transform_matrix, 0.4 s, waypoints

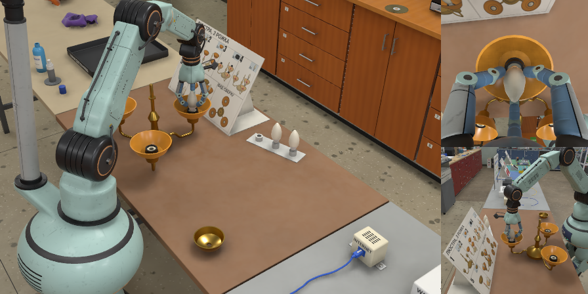R 523 186 137, -1 0 -100, -72 -69 0, 34, tips 0 -25 146, 21 12 146, -22 12 146. Base. Camera -629 -1047 1150, 59 56 -58, 69 -72 0
matrix: 0.693 -0.721 -0.006 0.523 -0.721 -0.693 0.003 0.186 -0.006 0.002 -1.000 0.137; gripper: 0.034; thumb: 0.000 -0.025 0.146; index: 0.021 0.012 0.146; middle: -0.022 0.012 0.146
base: 0.000 0.000 0.000

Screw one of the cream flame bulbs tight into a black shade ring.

matrix: 0.993 -0.118 -0.001 0.523 -0.118 -0.993 0.006 0.186 -0.002 -0.006 -1.000 0.137; gripper: 0.042; thumb: 0.000 -0.028 0.146; index: 0.025 0.014 0.146; middle: -0.025 0.015 0.146
